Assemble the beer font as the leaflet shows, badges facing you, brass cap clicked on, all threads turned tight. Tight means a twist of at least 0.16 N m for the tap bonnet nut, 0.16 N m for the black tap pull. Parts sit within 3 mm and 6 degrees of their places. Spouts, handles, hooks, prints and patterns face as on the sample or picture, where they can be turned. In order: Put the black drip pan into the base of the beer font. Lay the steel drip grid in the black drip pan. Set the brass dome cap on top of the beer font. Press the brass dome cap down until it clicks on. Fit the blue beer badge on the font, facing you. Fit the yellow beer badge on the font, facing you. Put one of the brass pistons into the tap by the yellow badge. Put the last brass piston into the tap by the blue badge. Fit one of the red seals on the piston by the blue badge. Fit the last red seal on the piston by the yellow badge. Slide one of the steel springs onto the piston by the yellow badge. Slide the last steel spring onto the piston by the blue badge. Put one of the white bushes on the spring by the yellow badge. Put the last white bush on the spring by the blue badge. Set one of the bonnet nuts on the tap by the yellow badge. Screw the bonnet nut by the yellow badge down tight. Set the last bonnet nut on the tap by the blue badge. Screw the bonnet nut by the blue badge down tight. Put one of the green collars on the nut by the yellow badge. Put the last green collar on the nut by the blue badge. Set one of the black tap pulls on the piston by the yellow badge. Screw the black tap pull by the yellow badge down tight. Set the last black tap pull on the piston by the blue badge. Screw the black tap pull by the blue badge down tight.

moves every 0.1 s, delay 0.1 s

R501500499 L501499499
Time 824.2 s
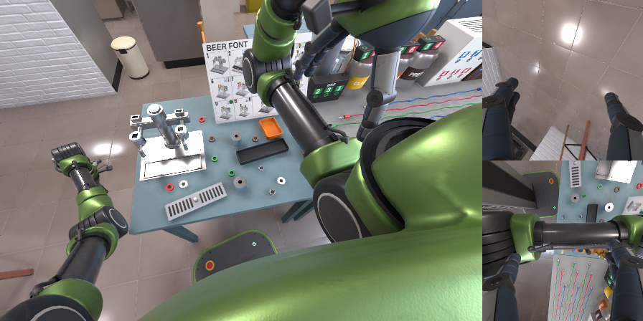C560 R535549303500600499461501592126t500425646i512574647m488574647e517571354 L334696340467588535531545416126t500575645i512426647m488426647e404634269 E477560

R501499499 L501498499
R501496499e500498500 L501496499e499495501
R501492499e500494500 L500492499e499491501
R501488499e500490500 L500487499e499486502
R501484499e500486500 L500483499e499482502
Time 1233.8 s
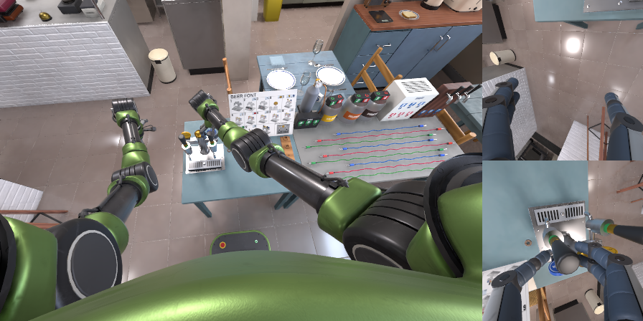C564 R463696383473596492408472473037t500472645i512527647m488527647e510616313 L375695385480588543504545411126t500575645i512426647m488426647e420633297 E494563

R500498500501428499500
R500498500501428499500
R499499499501428500500
R499499499501430500500
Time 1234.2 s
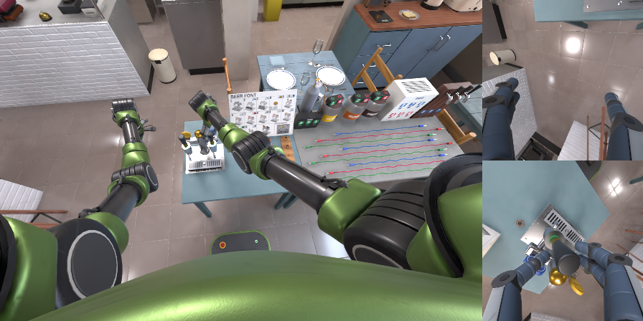C564 R462696383489596474462472412037t500472645i512527647m488527647e510617312 L375695385480588543504545411126t500575645i512426647m488426647e420633297 E494563

R500499499501438500500
R501498499501450500500
R501499499501468500500
hold
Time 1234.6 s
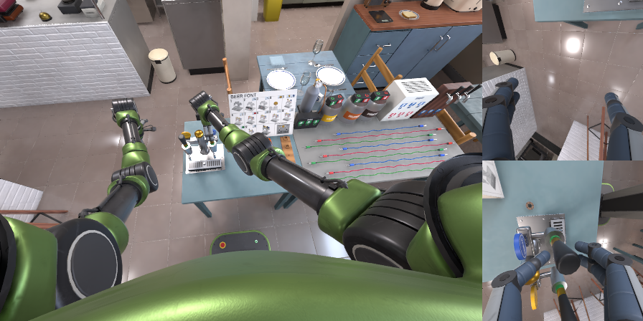C564 R462696383507596473522472407037t500472645i512527647m488527647e511618312 L375695385480588543504545411126t500575645i512426647m488426647e420633297 E494563

R502499498
hold
hold
Rt500504500i500496500m500495500
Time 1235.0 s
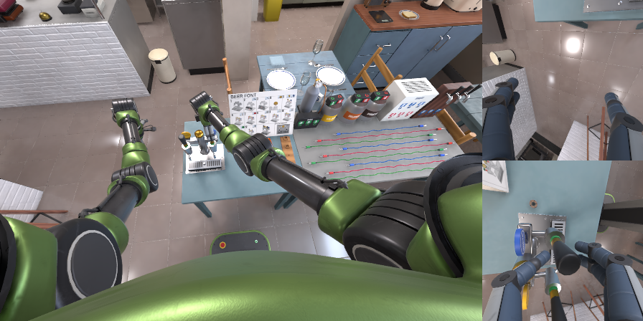C564 R462696383508596474526472407037t500472645i512527647m488527647e511618311 L375695385480588543504545411126t500575645i512426647m488426647e420633297 E494563

R502498498500501500500i500495500
Rt500504500m500495500
R502499498500502500500t500504500i500495500m500495500
Rt500504500i500495500m500495500
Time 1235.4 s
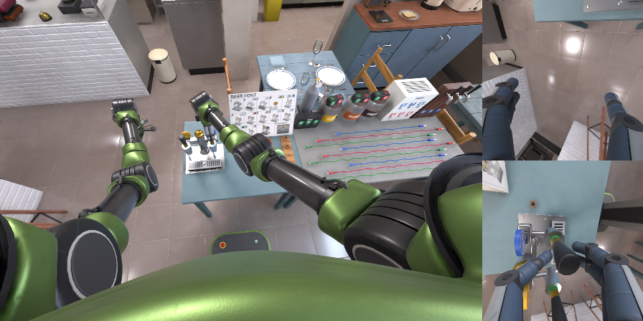C564 R462696383508596473525472407027t500477645i512522646m488521647e511618311 L375695385480588543504545411126t500575645i512426647m488426647e420633297 E494563

R502499498500504500500t500504500i500495500m500495500
R502498499500514500500t500499500i500495500m500498500
R503498498500528501500t500504499i500497499m500497499
R504499498500546501500t500510496i500494497m500492497
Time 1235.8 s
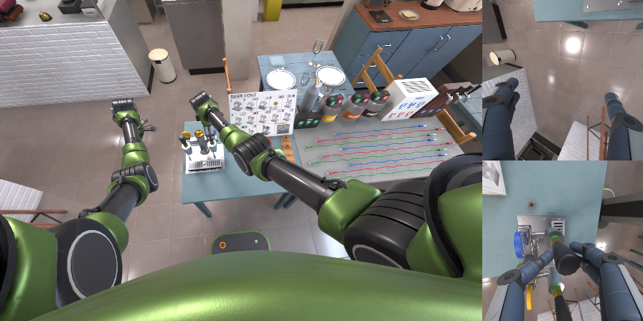C564 R462696383501596472505472404023t500478645i512517647m488519647e511618312 L375695385480588543504545411126t500575645i512426647m488426647e420633297 E494563

R505499498500560501500t500517493i500491496m500487495
R505499498500569500500t500517493i500490496m500486495
R504498497500572500500t500516494i500489496
R504498496500572500500t500515495m500486495
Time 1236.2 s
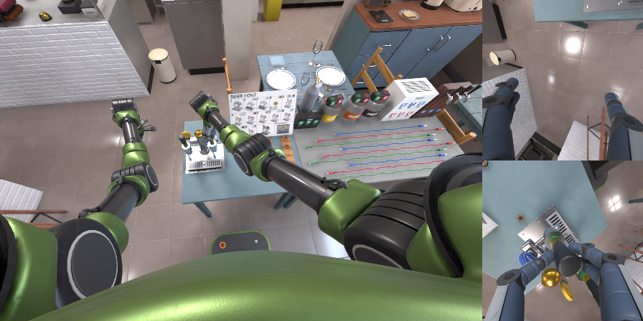C564 R463696382483596478441472424020t500480644i512517646m488518647e510618311 L375695385480588543504545411126t500575645i512426647m488426647e420633297 E494563

R503498496500572500500
R503498496499572500500
R503498495499572501500
R502498495500572501500
